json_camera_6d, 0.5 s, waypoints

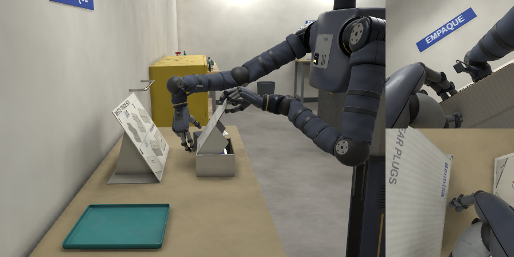R 10 36 1448, 47 66 59, -27 74 -61, 96, tips 15 -12 123, 24 106 124, 6 107 126, -10 41 66, -21 39 60. L 119 -84 1336, -84 46 29, 52 83 20, 22, tips 16 -27 124, 24 -64 126, 6 -64 125, -10 -40 66, -21 -39 60. Base. Camera 508, -3 -97 -25
{"right": {"position": [0.010, 0.036, 1.448], "rotation": [0.838, -0.126, -0.531, -0.274, 0.745, -0.608], "gripper": 0.096, "thumb": [0.015, -0.012, 0.123], "index": [0.024, 0.106, 0.124], "middle": [0.006, 0.107, 0.126], "ring": [-0.010, 0.041, 0.066], "little": [-0.021, 0.039, 0.060]}, "left": {"position": [0.119, -0.084, 1.336], "rotation": [0.148, -0.321, 0.936, 0.522, 0.829, 0.201], "gripper": 0.022, "thumb": [0.016, -0.027, 0.124], "index": [0.024, -0.064, 0.126], "middle": [0.006, -0.064, 0.125], "ring": [-0.010, -0.040, 0.066], "little": [-0.021, -0.039, 0.060]}, "base": [0.000, 0.000, 0.000]}

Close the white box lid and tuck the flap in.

{"right": {"position": [0.016, 0.044, 1.443], "rotation": [0.838, -0.126, -0.531, -0.275, 0.744, -0.610], "gripper": 0.096, "thumb": [0.015, -0.013, 0.123], "index": [0.024, 0.106, 0.124], "middle": [0.006, 0.107, 0.126], "ring": [-0.010, 0.041, 0.066], "little": [-0.021, 0.039, 0.059]}, "left": {"position": [0.120, -0.091, 1.364], "rotation": [0.114, -0.292, 0.950, 0.543, 0.819, 0.187], "gripper": 0.005, "thumb": [0.015, -0.034, 0.124], "index": [0.023, -0.052, 0.126], "middle": [0.006, -0.054, 0.126], "ring": [-0.010, -0.040, 0.066], "little": [-0.021, -0.039, 0.060]}, "base": [0.000, 0.000, 0.000]}
